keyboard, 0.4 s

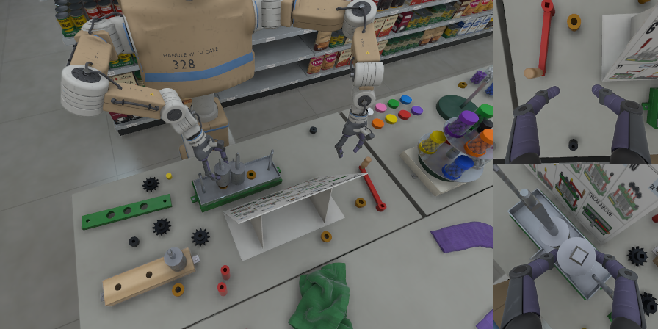R -62 794 489, 47 86 -20, -38 -1 -92, 48, tips 0 -32 145, 0 33 146. L 414 797 580, 10 97 -24, -92 -1 -39, 51, tips 0 34 146, 0 -34 147. Base. Camera 944, 3 84 54, 100 -3 0

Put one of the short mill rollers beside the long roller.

R> f9 x15
